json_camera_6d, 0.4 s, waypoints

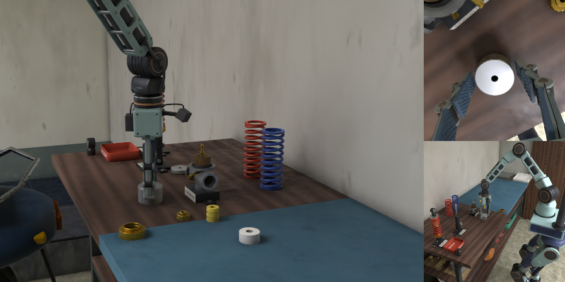R -140 100 1295, 0 97 24, 4 24 -97, 67. Base. Camera 441, 1 -97 -24
{"arm": {"position": [-0.140, 0.100, 1.295], "rotation": [0.999, -0.007, 0.041, 0.042, 0.243, -0.969], "gripper": 0.067}, "base": [0.000, 0.000, 0.000]}

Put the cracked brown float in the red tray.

{"arm": {"position": [-0.124, 0.046, 1.285], "rotation": [0.997, -0.062, 0.037, 0.050, 0.239, -0.970], "gripper": 0.067}, "base": [0.000, 0.000, 0.000]}
